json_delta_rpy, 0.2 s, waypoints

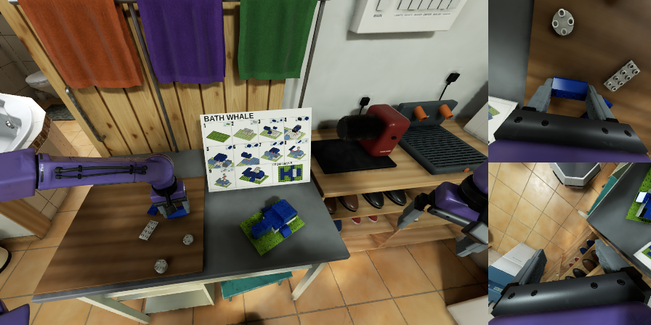R 351 -376 237, 0 0 -100, 50 86 0, 94. L 479 266 45, 0 0 -100, -32 95 0, 62. Base. Camera 132 6 635, 71 5 -70, 7 -100 0

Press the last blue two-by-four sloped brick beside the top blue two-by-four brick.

{"right": {"position": {"x": -0.4, "y": -0.4, "z": 0.0}}, "left": {"position": {"x": -0.9, "y": -20.8, "z": 32.1}, "rotation": {"roll": 0.0, "pitch": 0.0, "yaw": -4.6}, "grip": 0.56}}
